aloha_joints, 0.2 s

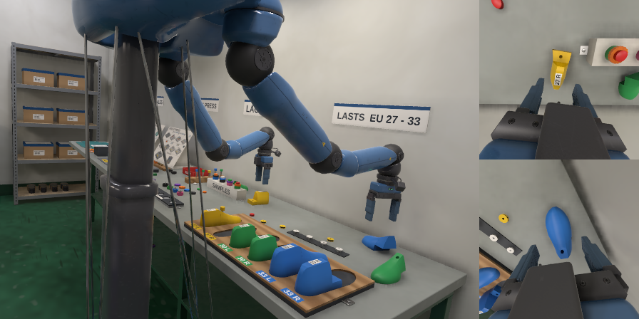R joints 5 46 52 0 -99 -71, 683 -265 113, -1 0 -100, 92 -39 0, 86. L joints 11 35 74 0 -108 159, 621 317 117, 0 0 -100, 19 98 0, 58. Torso joints 740. Base. Camera -384 -830 436, 59 79 -15, 80 -59 9
[0.185, 0.603, 1.288, 0.002, -1.888, 2.769, 0.62, 0.081, 0.802, 0.914, -0.003, -1.720, -1.247, 0.91, 0.740, 0.000, 0.000, 0.000]

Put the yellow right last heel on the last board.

[0.185, 0.611, 1.305, 0.002, -1.912, 2.769, 0.62, 0.081, 0.803, 0.941, -0.003, -1.750, -1.247, 0.92, 0.714, 0.000, 0.000, 0.000]
